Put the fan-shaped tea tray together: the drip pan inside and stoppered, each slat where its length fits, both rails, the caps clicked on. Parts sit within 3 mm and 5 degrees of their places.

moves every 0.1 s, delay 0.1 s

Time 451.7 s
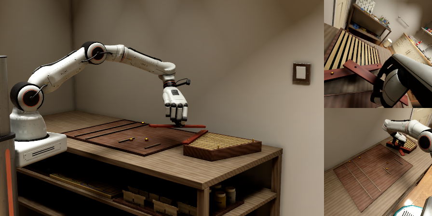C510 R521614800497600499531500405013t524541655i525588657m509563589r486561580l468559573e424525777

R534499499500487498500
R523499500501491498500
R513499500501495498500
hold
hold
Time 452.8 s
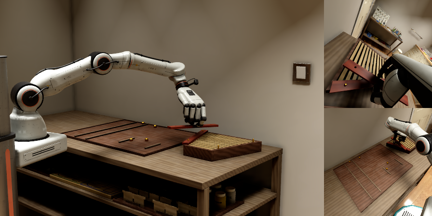C510 R541614799498600499553500415013t524541655i525588657m509563589r486561580l468559573e430535776

hold
R499499500
hold
B500499500
B499493500
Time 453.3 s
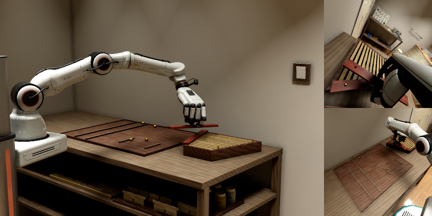C510 R541614800498600499553500415013t524541655i525588657m509563589r486561580l468559573e430536776

B496482500
B493469500
B491457500
B490448500
B489443500
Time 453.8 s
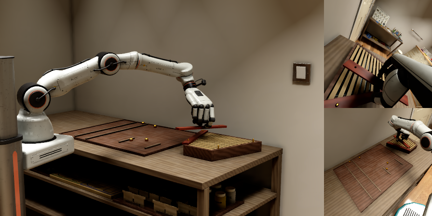C510 R553614790499600499553500415013t524541655i525588657m509563589r486561580l468559573e440535768

B488440500
B487440500
B488443500
B489448500
B491458501
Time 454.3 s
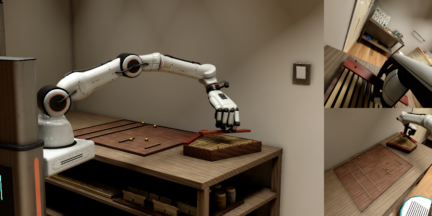C510 R578614768498600499553500415013t524541655i525588657m509563589r486561580l468559573e465535747

R497498501 B494468500
B496480500
hold
hold
hold
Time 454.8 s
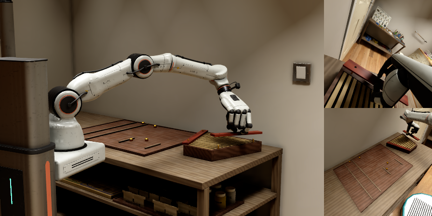C510 R587614761498600499553500415013t524541655i525588657m509563589r486561580l468559573e477535737

hold
hold
hold
hold
hold
R499500499501500499500
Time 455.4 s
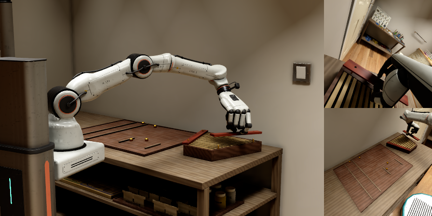C510 R587614761498600499553500415013t524541655i525588657m509563589r486561580l468559573e476535737

R499503499501500497500
R498506499501499497500
R498507500501499497500
R499505499
R498504499
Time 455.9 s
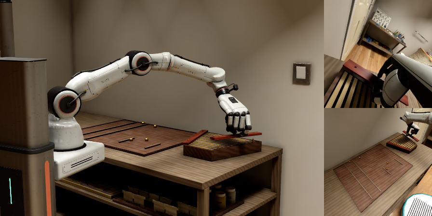C510 R587617761502600500554499416013t524541655i525588657m509563589r486561580l468559573e475532736

hold
hold
R499498500
hold
hold
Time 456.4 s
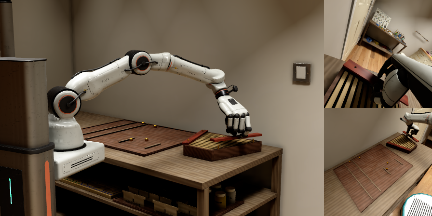C510 R587619761502600501554499416013t524541655i525588657m509563589r486561580l468559573e475532736

hold
R498499500t500508497m500501500r500500499l501500499
R498501500501500500500
R498502500
R499502500501500499500
R499502500
R498503500
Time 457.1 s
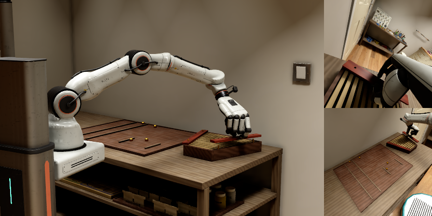C510 R587620761503600502554500416013t524541655i525588657m509564589r486561579l469559572e475531736

R498503500
R499504500
R499504499
R499504499
R499503499
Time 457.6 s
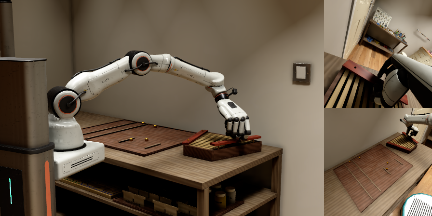C510 R587622761503600502554500416013t524541655i525588657m509564589r486561579l469559572e475532737

R499498500
hold
hold
hold
hold
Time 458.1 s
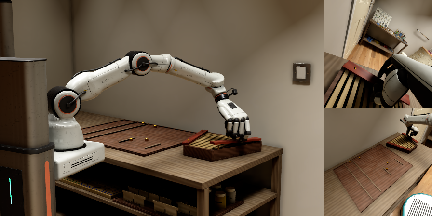C510 R587623761503600502554500416013t524541655i525588657m509564589r486561579l469559572e475532737

hold
R498498499
R498498499500501500500
R498499499
R498500499
R499499499
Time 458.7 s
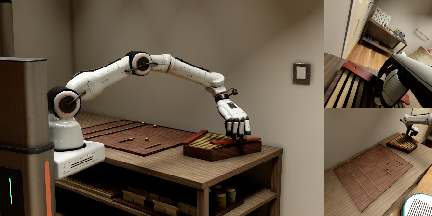C510 R587623761503600502553500415014t524541655i525588657m509564589r486561579l469559572e475533737

R499499500500499500500
R500499500
R500498500
hold
R498498499
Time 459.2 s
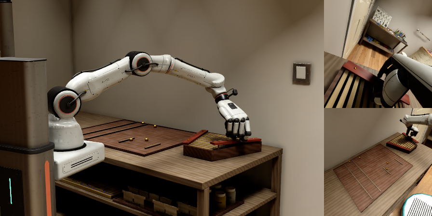C510 R587623761503600502554500416013t524541655i525588657m509564589r486561579l469559572e475533737

hold
R497498499500501500500
R498499500
R499499500500501500500
hold
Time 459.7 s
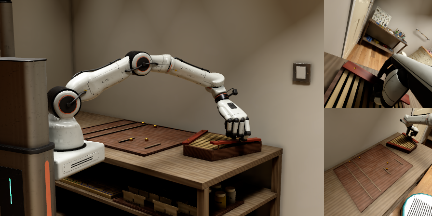C510 R587623761503600502553500415014t524541655i525588657m509564589r486561579l469559572e475533737

R500498500500501500500
hold
R498499499
R498498499500499499500
hold
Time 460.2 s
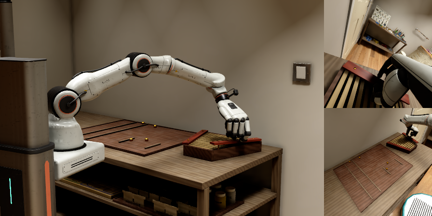C510 R587623761503600502552500415013t524541655i525588657m509564589r486561579l469559572e476534737

R498498500500499500500
R499498500
hold
hold
hold
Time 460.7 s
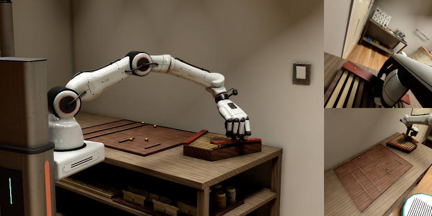C510 R587623761503600502553500415013t524541655i525588657m509564589r486561579l469559572e475533737

R498499500501500498500
R498499499501500497500
R497498499501500496500
R498498500501500496500
R498500500
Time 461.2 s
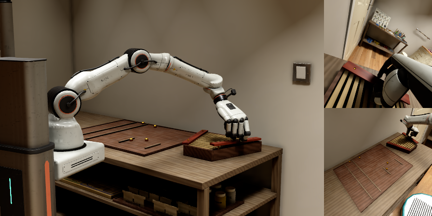C510 R587623761507600503553499415013t524541655i525588657m509564589r486561579l469559572e474530736

R499503499
R499504499
R499504499
R498504500
R498504500
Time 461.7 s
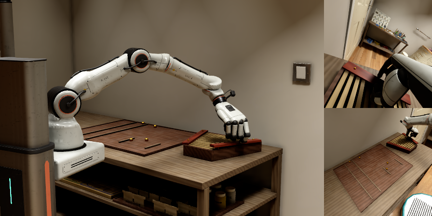C510 R587625761509600503553498415014t524541655i525588657m509564589r486561579l469559572e474529736

R499503500
R499503499
R499503499
R498505499
R499499500
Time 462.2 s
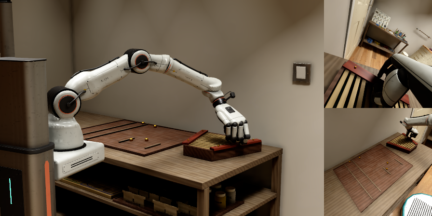C510 R587627761509600503553498415014t524541655i525588657m509564589r486561579l469559572e474530736

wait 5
Rt500506498
Rt500503499i501497498
Rt500499500i500501500
R498495500
R496490501
R489483505500499500500
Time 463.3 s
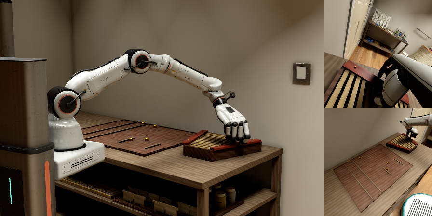C510 R587627761508600503553498415014t524541655i525589657m509564589r486561579l469559572e474530736

R480478511t500501500i499502500m500499505r500499502l501498503
R469480518500498500500t501502500i500502500m500498510r500499505l500498504
R461489523499497501500m500497511r500498505l501497508
R457496525499496502500t500501500m500500508r500498509l500499506
R455498526499496502500m500500506
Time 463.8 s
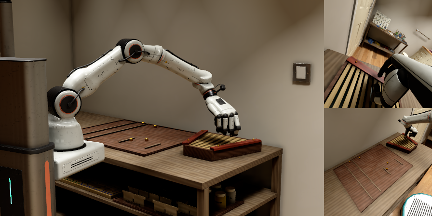C510 R575619769508600503556498417013t524542655i525591657m509562599r486559584l469557577e466519738

R455498525500497501500r500501505l501500502
R456499526500497502500r500500503l501500502
R456499526499497502500m500500501l501500502
R456500526499496502500m500500501r500499502l500500503
R456500526500496502500
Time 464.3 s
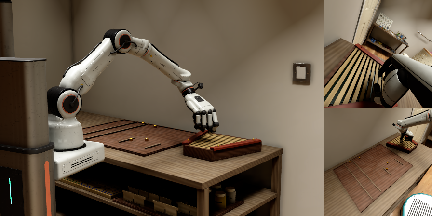C510 R550618783507600503561498421013t524542655i525591657m509562605r486558592l470556582e453509742

R456499526500497502500
R455499527500497502500
R456500526500496502500
R456500525499496502500
R456499526499497502500
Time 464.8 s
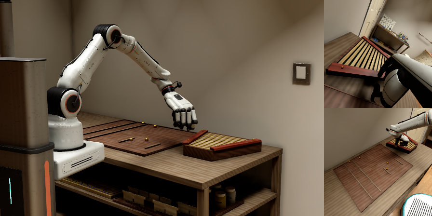C510 R526619798505600502566499425013t524542655i525591657m509562605r486557593l469556584e442504747

R456499526500497502500
R456499526500496502500
R457500526500496502500
R456501526500497502500
R457507525500497502500
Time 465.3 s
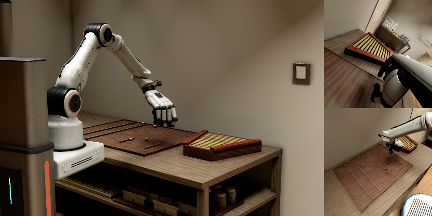C510 R505618811503600501571499429013t524542655i525591657m509562605r486557593l469556584e432503752

R461514524499497502500
R468522519499497501500
R477526513500498501500
R488522506
R497514502501499501500
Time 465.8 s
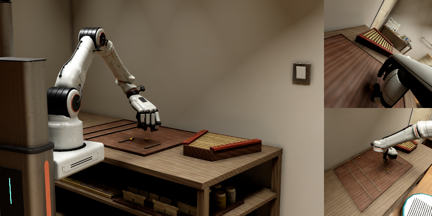C510 R483628824501600499574498433013t524542655i525591657m509562605r486557593l469556584e425509760

R500507499
hold
hold
hold
hold
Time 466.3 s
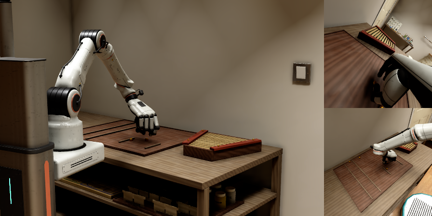C510 R482632825500600500575500434013t524542655i525591657m509562605r486557593l469556584e426510762

hold
hold
R501499498
hold
R501500499
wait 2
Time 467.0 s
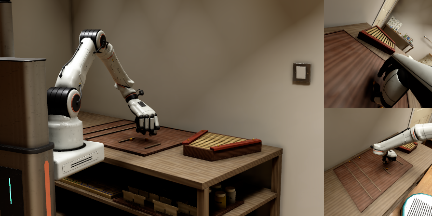C510 R482632825500600500575500434013t524542655i525591657m509562605r486557593l469556584e426510762

R499501498
R499504498
R499509499
R499512499
R499510499
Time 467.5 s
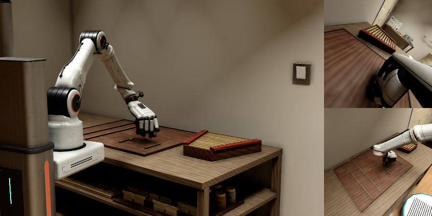C510 R482635825500600500575500434013t524542655i525591657m509562605r486557593l469556584e426511762

R499505499
R500501499
hold
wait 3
Rt500505500i500494500
hold
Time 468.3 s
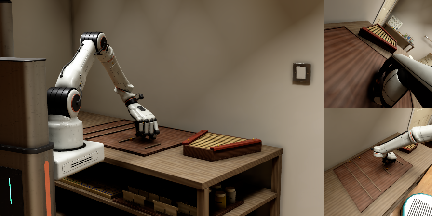C510 R481637825500600500575500434013t524542655i525591657m509562605r486557593l469556584e426513763

Ri500494500
Rt500502500i501494499
Rt500502500i501494499
Rt500503500i501494500
Rt500503500i500495500
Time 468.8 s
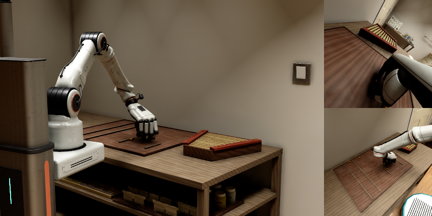C510 R481637825500600500575500434002t524548655i526582657m509562605r486557593l469556584e426513763

Rt500500499i500499499
Rt501502498i501497498m500500498r500500499l501500499
Rt501505497i501495497m500499495r500500496l501501496
hold
Rt501507498m500500495r500500496l501501496
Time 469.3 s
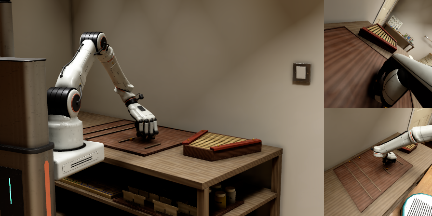C510 R481637825500600500575500434002t524548655i526580657m509561603r486557592l470556583e426513763

Rm500500495r500500496l501501497
Rr500500496l501501497
Rt500506497i501494497m500500496r499501496l500501497
R500498499m500500496r499501496l500500497
R500494499m500500496r500501496l500501497
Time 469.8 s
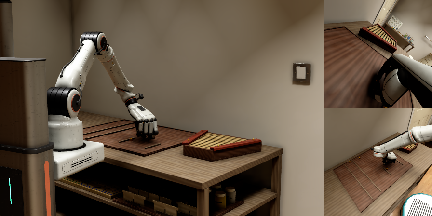C510 R481637825500600500575500434001t525548655i526581657m509561596r486558585l470558577e426513763

R502486497501501501500m500501496r500501496l500501497
R506478493501503501500
R513472486500506500500m500502498r499502498l500501498
R521471478499510500500
R528473470500513500500
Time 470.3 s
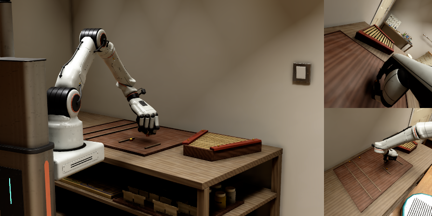C510 R484629822500600501572501430002t524548655i526580657m509562590r486559580l469559573e427508759

R533477465500514500500
R535482463499516500500
R537489463499516500500
R536497462499516500500
R536499462499516500500
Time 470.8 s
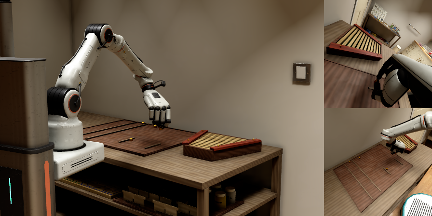C510 R502618804500600501550501414002t524548655i526580657m509563589r486560580l469560572e435504751

R536499463499516500500
R536500462499517500500
R535500463500516499500
R534500464500515499500
R528499470499513500500
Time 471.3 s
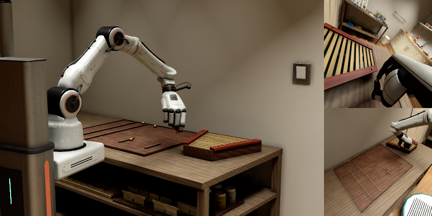C510 R522618783499600501522501402002t524548655i526580657m509563589r486560580l469560572e448507746

R521500478499509500500
R511502487499505499500
R504504494
R500504498
hold
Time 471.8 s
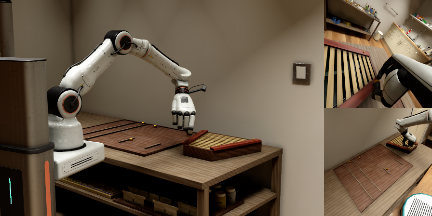C510 R531619773499600500506500400002t524548655i526580657m509563589r486560580l469560572e455511743

R499499500
hold
hold
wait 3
R498499500
hold
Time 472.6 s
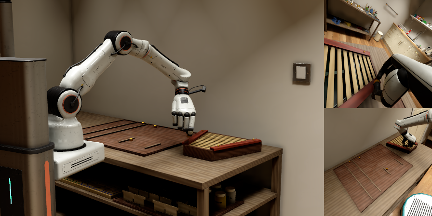C510 R532620773500600500507500400002t524548655i526580657m509563589r486560580l469560572e455512743

hold
hold
R499500499
R499501500501501500500
R499503501
R500503501
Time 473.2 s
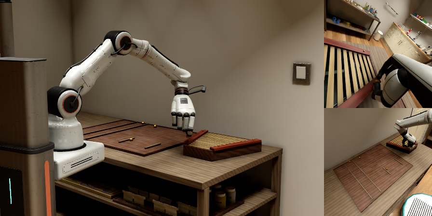C510 R531620774500600501506501400002t524548655i526580657m509563589r486560580l469560572e455512743

R499504501
R499504500
R499505500
R499505499
R499499499
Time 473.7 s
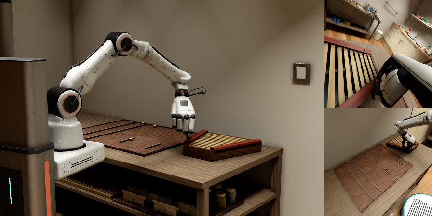C510 R531623774500600501506501400002t524548655i526580656m509563589r486560580l469560572e456513744

R499498500
hold
hold
hold
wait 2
R500500500
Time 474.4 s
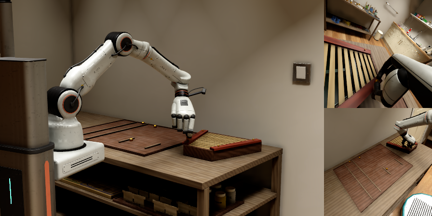C510 R531623774500600501506501400002t524548655i526580657m509563589r486560580l469560572e456513744

R501500500
R501501500
R500501501
hold
R498501500
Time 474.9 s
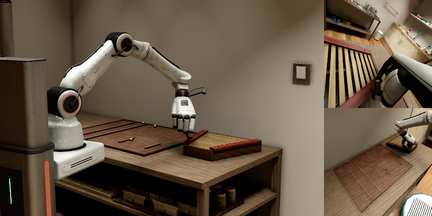C510 R532623774500600501506501400002t523548655i526581656m509563589r486560580l469560572e456513744

hold
R498500499
hold
R500501499
hold
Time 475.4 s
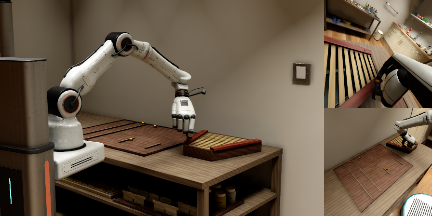C510 R532623774500600501506501400002t524548655i526580656m509563589r486560580l469560572e456513744

R500500500
hold
R499500500
R499500500500500499500
R499500500
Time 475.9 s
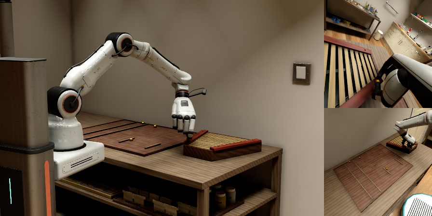C510 R532623774500600501506501400002t523548655i526581657m509563589r486560580l469560572e456513744

R499500500
hold
hold
R499501500t502510496i502490496m500500501r500501501l501499501
R499503500t503517492i503484492m500500502r500500501l501499502
R499505500t504521489i504480488m500500501l501499501
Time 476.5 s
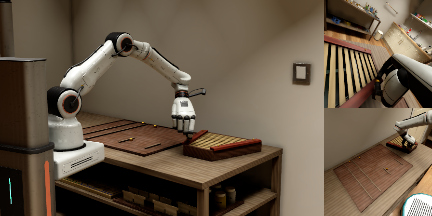C510 R532624774500600501506501400002t523549655i526581657m509563590r486560580l469560572e456513744

R499506500r500501499
R499508500t505521489i504479488m500501499l500500499
R499510500t505521490
R500513500m500500499
R500515500
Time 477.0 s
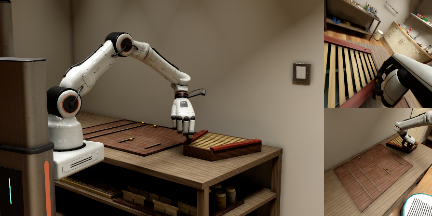C510 R531624774501600501506501400002t522549654i528581656m509564590r486561580l469559573e456513745

R500516501
R500518500
R501500500500500500500
R500500500500500501500
hold
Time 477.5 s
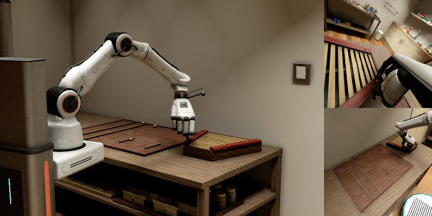C510 R531624774501600501506501400001t522549654i528581656m509564589r486561580l469559573e456513744

hold
hold
hold
R500499499
hold
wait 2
